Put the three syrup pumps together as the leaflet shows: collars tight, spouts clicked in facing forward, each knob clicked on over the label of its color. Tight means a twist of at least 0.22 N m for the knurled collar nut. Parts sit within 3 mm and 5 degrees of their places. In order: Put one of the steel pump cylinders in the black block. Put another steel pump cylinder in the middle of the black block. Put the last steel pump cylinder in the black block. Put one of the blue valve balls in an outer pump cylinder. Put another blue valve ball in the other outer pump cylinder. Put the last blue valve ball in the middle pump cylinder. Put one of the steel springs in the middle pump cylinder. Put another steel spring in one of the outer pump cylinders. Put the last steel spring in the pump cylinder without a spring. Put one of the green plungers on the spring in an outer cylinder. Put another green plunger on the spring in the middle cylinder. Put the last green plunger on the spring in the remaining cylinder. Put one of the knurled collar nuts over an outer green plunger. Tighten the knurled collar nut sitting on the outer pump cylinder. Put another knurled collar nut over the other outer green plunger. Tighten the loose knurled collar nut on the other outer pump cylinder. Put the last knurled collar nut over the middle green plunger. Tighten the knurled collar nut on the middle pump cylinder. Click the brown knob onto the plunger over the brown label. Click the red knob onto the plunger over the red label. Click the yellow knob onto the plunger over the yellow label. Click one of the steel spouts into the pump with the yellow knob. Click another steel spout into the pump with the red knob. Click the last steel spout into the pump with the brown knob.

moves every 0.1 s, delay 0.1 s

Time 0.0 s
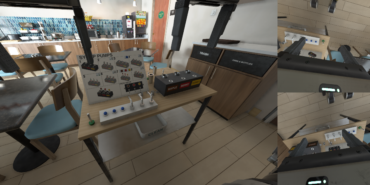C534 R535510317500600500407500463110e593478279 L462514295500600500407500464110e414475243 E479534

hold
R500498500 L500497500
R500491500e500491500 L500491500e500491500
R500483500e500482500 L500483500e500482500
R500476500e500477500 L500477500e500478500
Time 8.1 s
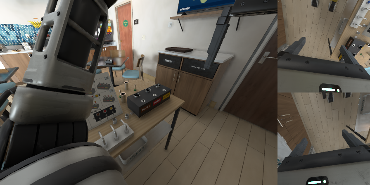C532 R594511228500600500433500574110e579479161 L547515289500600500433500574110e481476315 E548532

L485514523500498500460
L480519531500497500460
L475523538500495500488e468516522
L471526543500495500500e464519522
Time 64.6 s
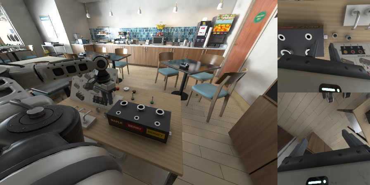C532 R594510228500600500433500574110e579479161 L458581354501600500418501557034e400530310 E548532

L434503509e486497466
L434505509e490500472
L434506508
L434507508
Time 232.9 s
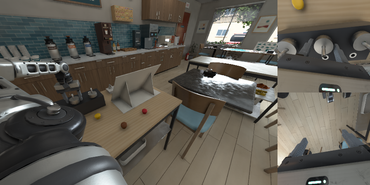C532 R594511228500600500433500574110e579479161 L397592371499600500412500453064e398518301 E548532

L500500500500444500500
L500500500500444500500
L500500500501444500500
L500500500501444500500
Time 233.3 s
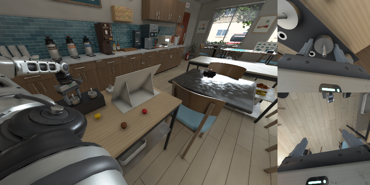C532 R594511228500600500433500574110e579479161 L397591371500600500476500403064e399516302 E548532

L500500500500444500500
L500500500500444500500
L500500500501445500500
L500500500501445500500
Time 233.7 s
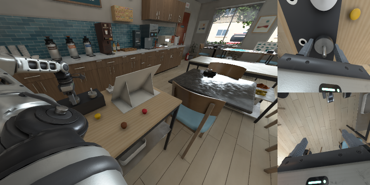C532 R594511228500600500433500574110e579479161 L397592371500600500555500417064e400513303 E548532

L500500500500448500500
L500500500500467500500
L500500500500488500500
L500500500500498500500
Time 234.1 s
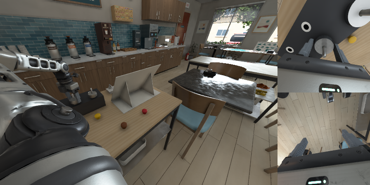C532 R594511228500600500433500574110e579479161 L397592371499600500596501471064e402510304 E548532

hold
L500500500500500500480
hold
hold
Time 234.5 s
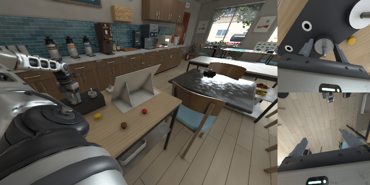C532 R594511228500600500433500574110e579479161 L398592371500600500596500473055e402510304 E548532

hold
L499500500500504500500
L499500500500523500500
L499500500500544500500
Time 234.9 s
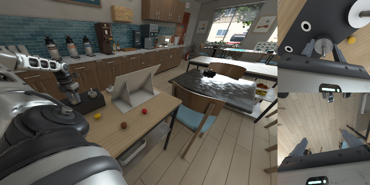C532 R594511228500600500433500574110e579479161 L397592371500600500594500467055e402510304 E548532

L499500500500554500500
L499500500500557500500
L499500500500557500500
L499500500500557500500
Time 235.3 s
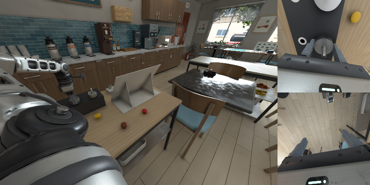C532 R594511228500600500433500574110e579479161 L397592371500600500543500410055e400513302 E548532

L499500500500556500500
L499500500500556500500
L499500500499557500500
L499500500499557500500
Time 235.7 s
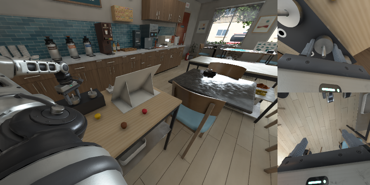C532 R594511228500600500433500574110e579479161 L398592371500600500463500407055e399516301 E548532

L499500500500556501500
L499500500500556501500
L499500500499557501500
L499500500499556501500
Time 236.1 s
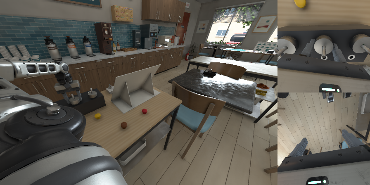C532 R594511228500600500433500574110e579479161 L398592371500600501406500465055e398518300 E548532

L499500500499556501500
L499500500500556501500
L499500501500556500500e498508499
L499500500500556500500
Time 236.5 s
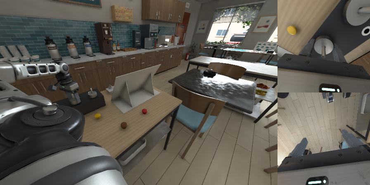C532 R594511228500600500433500574110e579479161 L397592371500600500411500545055e397521300 E548532

L499500500500556500500
L499500500500556500500
L499500500500556500500
L499500500500556500500
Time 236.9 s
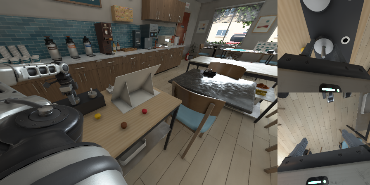C532 R594511228500600500433500574110e579479161 L397592371500600500473500596055e396523300 E548532

L500500500500556500500
L500500500500556500500
L499500500500556500500
L499501500500556500500
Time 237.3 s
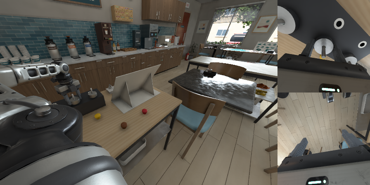C532 R594511228500600500433500574110e579479161 L397592371500600500553500585055e396525299 E548532

L499501500500556500500
L499501500500553500500
L499500500500533500500
L499500500500512500500
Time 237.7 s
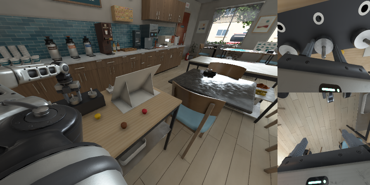C532 R594511228500600500433500574110e579479161 L397592371500600500597500523055e396526299 E548532

hold
hold
L499500500500500500510
L499500500500500500509
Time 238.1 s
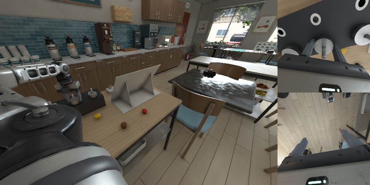C532 R594511228500600500433500574110e579479161 L397592371500600500598500519055e396526299 E548532

hold
hold
L501500500500496500500
L501500500500478500500e500501501
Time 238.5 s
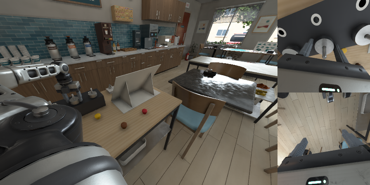C532 R594511228500600500433500574110e579479161 L397592371500600500598500519064e396526299 E548532

L500500500500459500500
L500500500500450500500
L500500500500448500500
L500500500500447500500
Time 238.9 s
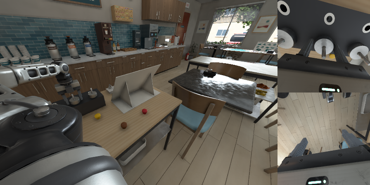C532 R594511228500600500433500574110e579479161 L397592371500600500571500571064e396526299 E548532

L500500500500447500500e500500500
L500500500500448500500
L500500500500448500500
L500500500500448501500
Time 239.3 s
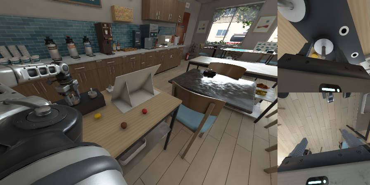C532 R594511228500600500433500574110e579479161 L397592371500600500501500600064e396525299 E548532

L500500500500448501500
L500500500500448500500
L500500500501447500500
L500500501501447500500
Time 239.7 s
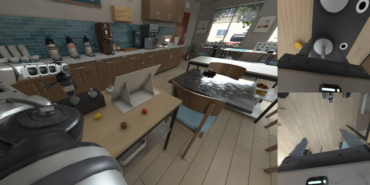C532 R594511228500600500433500574110e579479161 L397592371499600500438500578064e397523300 E548532

L500500500500448500500
L500500500500448500500
L500500500500448500500
L500500500501448500500
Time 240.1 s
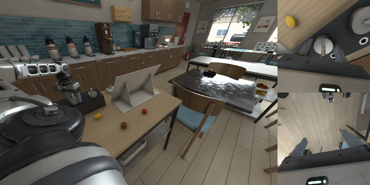C532 R594511228500600500433500574110e579479161 L397592371499600500400499502064e397520300 E548532

L500500500501448500500e500499500
L500500500500448500500
L500500500500447500500
L500500500500447500500
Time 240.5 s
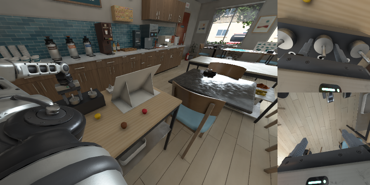C532 R594511228500600500433500574110e579479161 L397592371499600500421500439064e398519301 E548532

L500499500501451500500
L500500500501470500500
L500500500500489500500
hold
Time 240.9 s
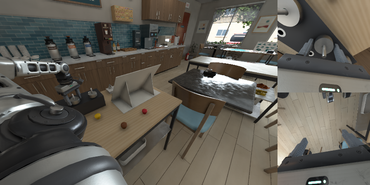C532 R594511228500600500433500574110e579479161 L397592371499600500475500403064e399517301 E548532

hold
L500500500500500500479
hold
hold
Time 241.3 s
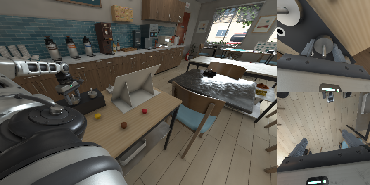C532 R594511228500600500433500574110e579479161 L397592371499600500476500403055e399517302 E548532

hold
L500500500500504500500
L500500500500523500500
L500500500500542499500
L500500500500551499500
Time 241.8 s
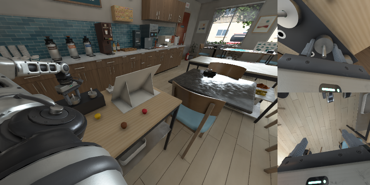C532 R594511228500600500433500574110e579479161 L397592371499600500470500405055e398517301 E548532

L500500500500553500500
L500500500500554500500
L500500499500554500500
L500500499500553500500
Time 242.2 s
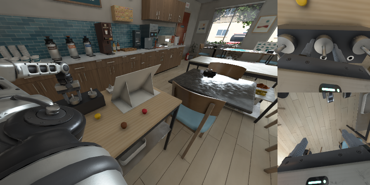C532 R594511228500600500433500574110e579479161 L397592371499600500413500451055e398519301 E548532

L500500499500553500500
L499500499499554500500
L499500499499554500500
L499500499499553500500
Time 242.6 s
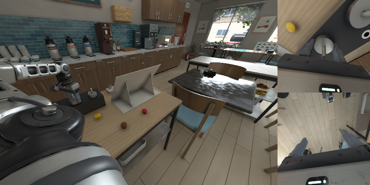C532 R594511228500600500433500574110e579479161 L398592371499600501407499537055e397521300 E548532

L499500499499553500500
L498500499499553500500
L498501500499554500500
L498501500499554500500
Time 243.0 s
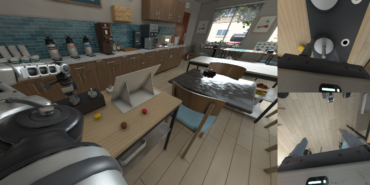C532 R594511228500600500433500574110e579479161 L398592371500600501461499592055e396523300 E548532

L498501500499553500500
L498501500499553500500e499507500
L498501500499550501500
L498500501499531501500
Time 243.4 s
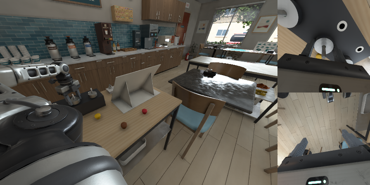C532 R594511228500600500433500574110e579479161 L398592371500600501539499592055e396525299 E548532

L499500500499513501500
hold
L500500500500501500500
L500500500500502500500
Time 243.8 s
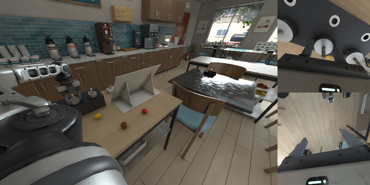C532 R594511228500600500433500574110e579479161 L397592371499600500562500578055e396526299 E548532

L500500500500509500500
L500501500500515500500
L500500499500511500500
hold
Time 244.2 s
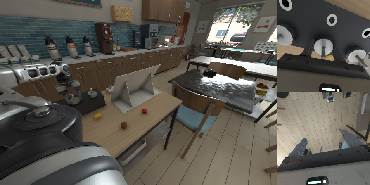C532 R594511228500600500433500574110e579479161 L397592371499600501570500571055e396526299 E548532

hold
hold
L500500499499503500510
hold
hold
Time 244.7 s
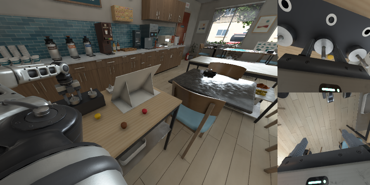C532 R594511228500600500433500574110e579479161 L397592371499600500572500570057e396526299 E548532

hold
L500496501
L500488500
L503481499
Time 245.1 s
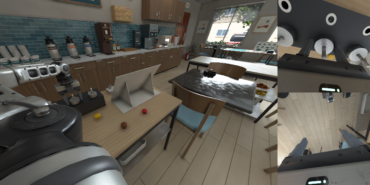C532 R594511228500600500433500574110e579479161 L397592371499600500573501568065e396526299 E548532

L508477497
L518480494
L530487489
L541496485500500500491
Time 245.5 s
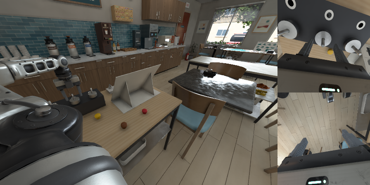C532 R594511228500600500433500574110e579479161 L401583369499600500573501568065e396523297 E548532

L547503483
L550509482
L551513482e500504503
L550515483
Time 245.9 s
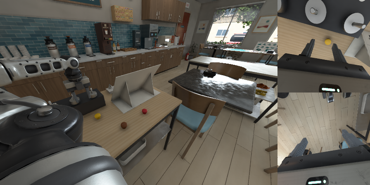C532 R594511228500600500433500574110e579479161 L418583363499600500573501568056e395522295 E548532

L550516483500500499500
L549518483
L549519482
L548520483
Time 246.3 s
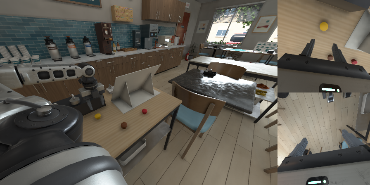C532 R594511228500600500433500574110e579479161 L442591355499600500573500568056e397523300 E548532

L548521483
L547522483
L545522484
L540521486
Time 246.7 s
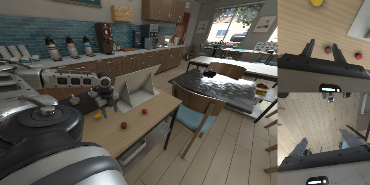C532 R594511228500600500433500574110e579479161 L463600348499600500573500568056e402526312 E548532

L532519488
L522516492
L512513496
L505509499
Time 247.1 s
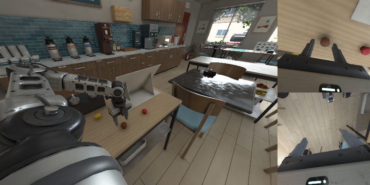C532 R594511228500600500433500574110e579479161 L477608342500600500573500568056e411532323 E548532

L501504500
hold
hold
L501506501
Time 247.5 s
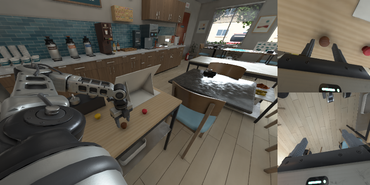C532 R594511228500600500433500574110e579479161 L478611342500600500573500568056e412532325 E548532

L501513502
L501515501
L500513500
L500509500
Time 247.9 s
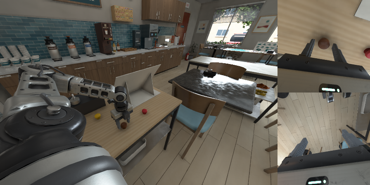C532 R594511228500600500433500574110e579479161 L478615343500600500573500568056e413533326 E548532

L500506500
hold
hold
L500500500500500500470
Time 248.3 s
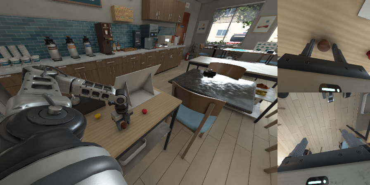C532 R594511228500600500433500574110e579479161 L478618343500600500573500568056e414534327 E548532

hold
hold
hold
hold
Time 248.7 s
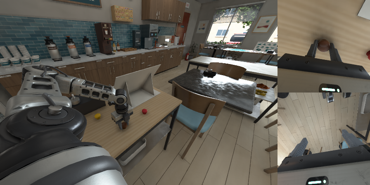C532 R594511228500600500433500574110e579479161 L478618343500600500573500568036e414534327 E548532

hold
L494495504
L488488509
L480481516e485493485
L474475521
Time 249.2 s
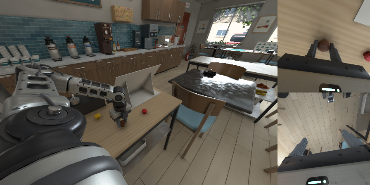C532 R594511228500600500433500574110e579479161 L475614345500600500573500568036e412533325 E548532

L469471524
L466469525
L465468527
L465468528
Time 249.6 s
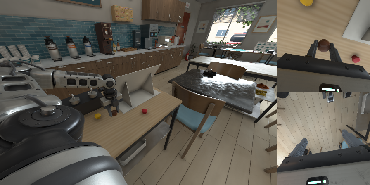C532 R594511228500600500433500574110e579479161 L461602356500600500573500568036e405528316 E548532

L464469527
L464469527
L464469527e498502497
L464470528
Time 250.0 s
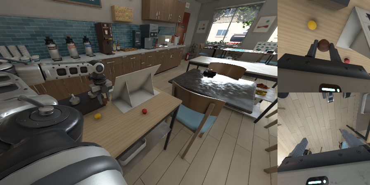C532 R594511228500600500433500574110e579479161 L446588367500600500573500568036e402526311 E548532

L464471528
L464472528
L465475527
L467479526
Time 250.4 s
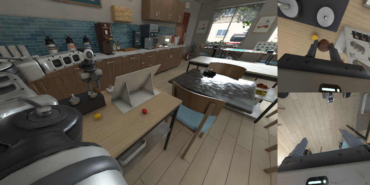C532 R594511228500600500433500574110e579479161 L430575379500600500573500568036e402527312 E548532

L472486522
L479494517
L487502510
L494507504
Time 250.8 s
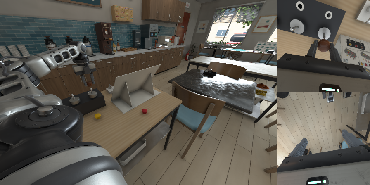C532 R594511228500600500433500574110e579479161 L420570387500600500573500568036e406528317 E548532

L498506501
L500503501
hold
hold
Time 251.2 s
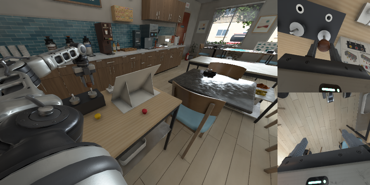C532 R594511228500600500433500574110e579479161 L418572388500600500573500568036e406528318 E548532

L500504501
L501509501
L501511501
L500511501
